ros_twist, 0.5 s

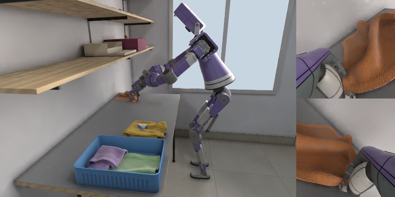R 660 -81 15, 7 2 -100, 95 30 8, 0, tips 16 37 123, 16 56 124, 7 45 63, -10 43 55. L 611 138 17, 7 0 -100, -100 -3 -7, 27, tips 15 -17 124, 15 -75 125, 6 -44 74, -10 -40 66. Base. Camera 126 1682 569, 21 -92 -32, -98 -21 -3

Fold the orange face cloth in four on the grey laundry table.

right_twist: {linear: {x: 0.000, y: 0.000, z: 0.000}, angular: {x: 0.00, y: 0.00, z: 0.00}}
right_gripper: {position: 0.000}
right_thumb: {thumb_x: 0.000, thumb_y: 0.000, thumb_z: 0.000}
right_index: {index_x: 0.000, index_y: 0.000, index_z: 0.000}
right_middle: {middle_x: 0.000, middle_y: 0.000, middle_z: 0.000}
right_ring: {ring_x: 0.000, ring_y: 0.000, ring_z: 0.000}
left_twist: {linear: {x: 0.007, y: 0.001, z: 0.000}, angular: {x: 0.00, y: 0.00, z: 0.00}}
left_gripper: {position: 0.007}
left_thumb: {thumb_x: 0.002, thumb_y: -0.029, thumb_z: -0.004}
left_index: {index_x: 0.004, index_y: 0.028, index_z: -0.005}
left_middle: {middle_x: 0.002, middle_y: -0.001, middle_z: -0.005}
left_ring: {ring_x: 0.000, ring_y: -0.001, ring_z: -0.005}
cmd_vel: {linear: {x: 0.000, y: 0.000}, angular: {z: 0.000}}
